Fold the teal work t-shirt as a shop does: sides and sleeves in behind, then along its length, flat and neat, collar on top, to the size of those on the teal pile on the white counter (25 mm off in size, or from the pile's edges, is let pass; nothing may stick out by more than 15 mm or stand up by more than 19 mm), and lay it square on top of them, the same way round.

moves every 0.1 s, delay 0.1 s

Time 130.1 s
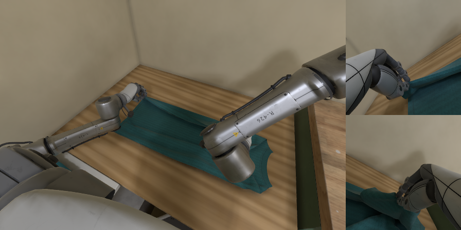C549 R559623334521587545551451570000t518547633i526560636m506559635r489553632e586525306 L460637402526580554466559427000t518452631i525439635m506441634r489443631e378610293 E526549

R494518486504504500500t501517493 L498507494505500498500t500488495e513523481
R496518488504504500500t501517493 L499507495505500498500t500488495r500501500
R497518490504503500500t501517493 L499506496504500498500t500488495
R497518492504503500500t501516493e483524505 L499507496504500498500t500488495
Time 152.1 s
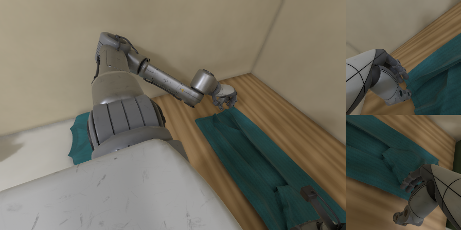C549 R577625251462592492591539517059t513513634i525588635m507588635r489589632e623530191 L575632375519598507407520468024t515469634i525430635m506429635r489429631e458564382 E571549

E555500
hold
hold
hold
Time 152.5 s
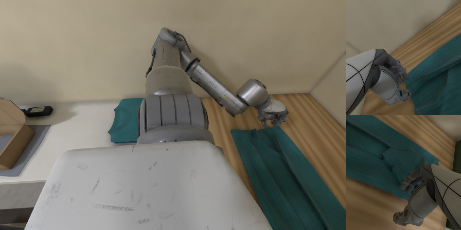C549 R579625231461592502592539494059t513513634i525588635m507588635r489589632e609530162 L608632352520598502402520492024t515469634i525430635m506429635r489429631e496564388 E586549

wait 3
E498500
E484501
E458502
E425504
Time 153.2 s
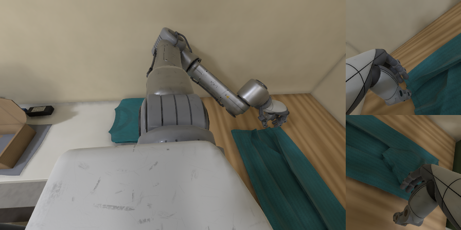C549 R579625234461592501592539496059t513513634i525588635m507588635r489589632e611530165 L604632355520598502403520489024t515469634i525430635m506429635r489429631e492564388 E584549

E394506
E370508
E356509
E355509
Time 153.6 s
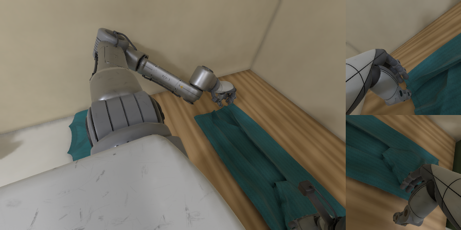C551 R571624268465592484584539537059t513513634i525588635m507588635r489589632e629530220 L540631388517598511417520448024t515469634i525430635m506429635r489429631e425563368 E558550

E367508
E389507
E422505
hold
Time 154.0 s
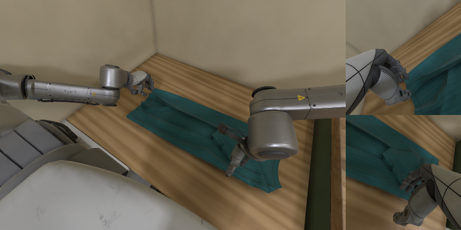C553 R542623299479592467552539576059t513513634i525588635m507588635r489589632e617529290 L453631386509598518457520412024t515469634i525430635m506429635r489429631e365563308 E526552

hold
hold
hold
hold
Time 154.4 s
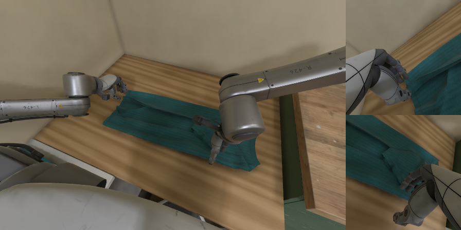C553 R535623303482592465544539581059t513513634i525588635m507588635r489589632e611529302 L438631380507598519466520408024t515469634i525430635m506429635r489429631e359563294 E520553

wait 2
L501499500500504501500t499503500i500496500m500497500r500497500
L501499501499508501500t499507500i500493500m500493500r500493500
L501499502499510501500t499508500i500491500m500491500r500492500
L502499503500511501500m500494500
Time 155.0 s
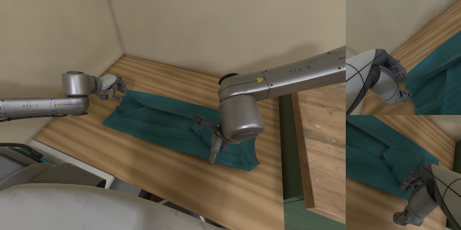C553 R535623303482592465544539581059t513513634i525588635m507588635r489589632e611529302 L438631381507598518459519411033t515474634i525425635m507425635r489424631e359559295 E520553

L503499503500512501500
L502499503499514502500
L502499503499515502500
L502499503499515501500
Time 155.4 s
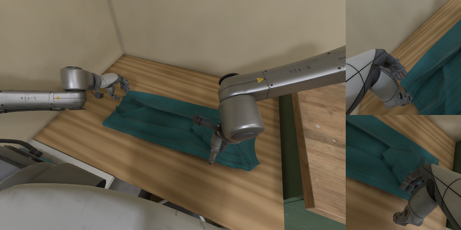C553 R535623303482592465544539581059t513513634i525588635m507588635r489589632e611529302 L439631382508598516445518419041t514478634i525420635m507420635r489420631e360554298 E520553

L503500503499516501500
L503500504499516502500
L502499505499516502500
L502499504499515502500
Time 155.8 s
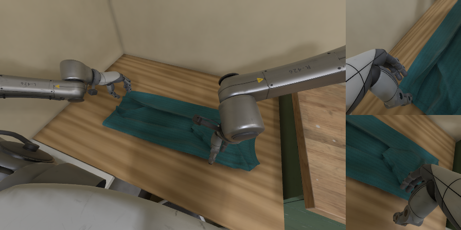C553 R535623303482592465544539581059t513513634i525588635m507588635r489589632e611529302 L439632384509599512427515434041t514478634i525420635m507420635r489420631e363546304 E520553

L502498504500515502500e512488518
L503499503499515502500e509500515
L504500501499516502500
L504499503499518502500
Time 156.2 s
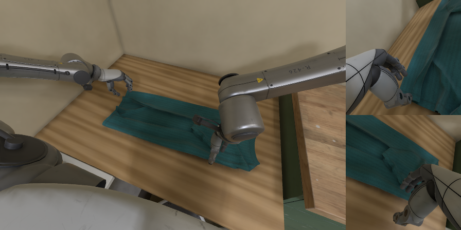C553 R535624303482592465544539581059t513513634i525588635m507588635r489589632e610529302 L440632387509599510413513452041t514478634i525420635m507420635r489420631e367540311 E520553

L504499504499519502500
L505499504498519502500
L504500504498518503500
L504500504499517503500
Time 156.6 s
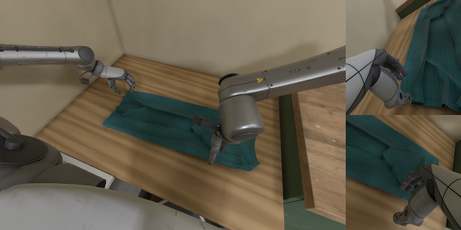C553 R535623303482592465544539581059t513513634i525588635m507588635r489589632e610529302 L442632389509599505402510480041t514478634i525420635m507420635r489420631e371547318 E520553

L504499504499517502500
L503499504499516502500
L502500504499515502500
L503500504500515502500
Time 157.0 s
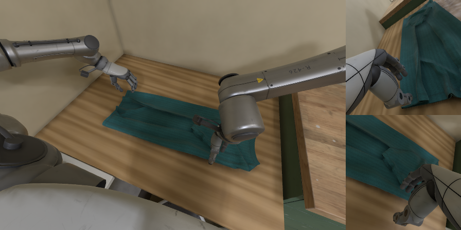C553 R535623303482592465544539581059t513513634i525588635m507588635r489589632e610529302 L442633391506600502400506505041t514478634i525420635m507420635r489420631e376553324 E520553

L503499504500514502500
L503499503499512502500
L502499502499511501500
L502500502499510501500
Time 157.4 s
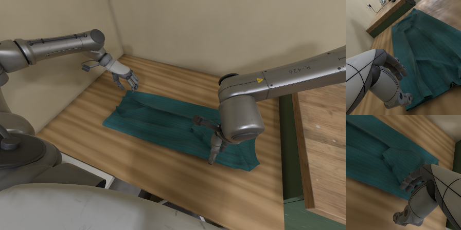C553 R535623303482592465544539581059t513513634i525588635m507588635r489589632e610529302 L443633393505600500403505525041t514478634i525420635m507420635r489420631e381557329 E520553

L502500502500508501500
L501499501500505501500
L501498499
hold
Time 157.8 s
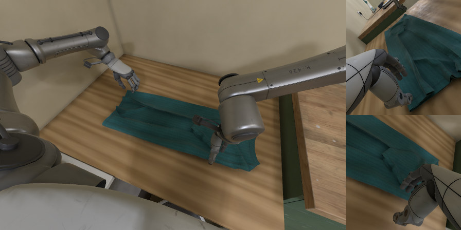C553 R535623303482592465544539581059t513513634i525588635m507588635r489589632e610529302 L444633394504600499406504535041t514478634i525420635m507420635r489420631e384559331 E520553

hold
R500499498
R498499497499501501500
R492499493497503504500e498500501
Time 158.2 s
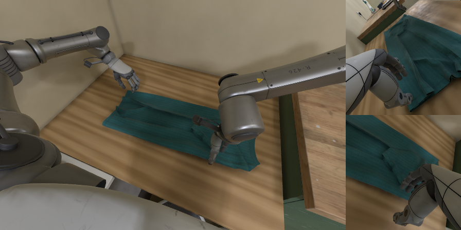C553 R535623303481592465544540580059t513513634i525588635m507588635r489589632e610529302 L444633394504600499406504534041t514478634i525420635m507420635r489420631e384559331 E520553

R484499489494506507500e495502503
R475497485491508510500e495505504
R467495481487511513500e493508505
R459491479484514515500e493510506
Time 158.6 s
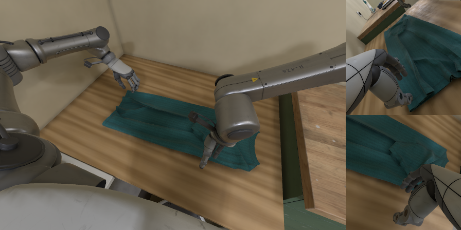C553 R524622297465583457547556569059t512513634i525588635m507588635r489589632e608530304 L444633394504600499406504534041t514478634i525420635m507420635r489420631e384559331 E520553

R451485478481518517500e493511507
R444478480478522519500e490513508
R438470484474526521500e490514507
R433463490471530522500e489517508 Le502499502
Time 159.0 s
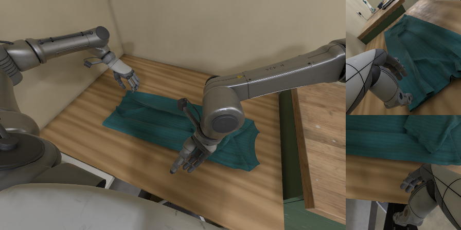C553 R499612288431554451544584531059t512513634i525588635m507588635r489589632e602534308 L444633394504600499406504534041t514478634i525420635m507420635r489420631e384559331 E520553

R431457500468534521500e488521508
R431451512465537521500e487521508
R434449526462539520500e486523508
R439449540459541518500e484522508
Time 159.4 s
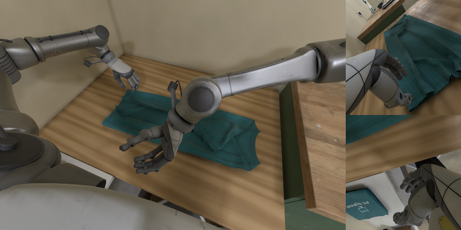C553 R468590294403511481517592466059t512513634i525588635m507588635r489589632e595540311 L444632394504600499406504534041t514478634i525420635m507420635r489420631e384558331 E520553

R447455551457543515500e483524508 L501499498e503502503
R456464560455543513500e482524507 Le503502503
R465473564453542511500e481521507
R473486564452542508500
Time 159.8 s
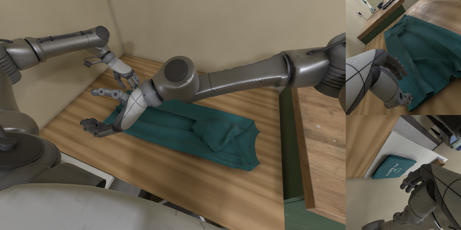C553 R447575322408502540467550420059t512513634i525588635m507588635r489589632e586547315 L444634393504600499406504534041t514478634i525420635m507420635r489420631e384558331 E520553

R481499561452540505500
R487511556452538503500
R493521548453537501500e478514504
R497530537455535499500
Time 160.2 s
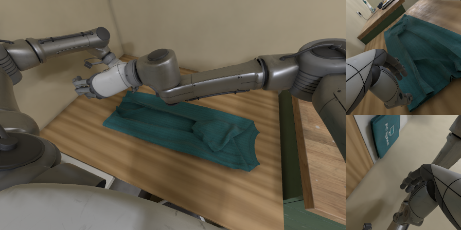C553 R442579345436535568427499432059t512513634i525588635m507588635r489589632e579550316 L444634393504600499406504534041t514478634i525420635m507420635r489420631e384558331 E520553

R501536525457533497500e480513502
R503538515459531496500e478512502
R505539506462528495500e481511501
R506537497466524494500e482507501
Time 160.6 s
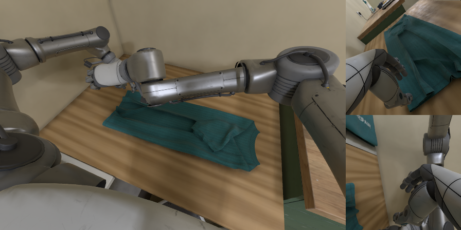C553 R444596355469579554405475482059t512513634i525588635m507588635r489589632e570555318 L444633393504600499406504534041t514478634i525420635m507420635r489420631e384558331 E520553

R506533491469521494500e483505501
R505528487473518494500e483504501
R505523485477515493500e487502500
R504518485482512494500
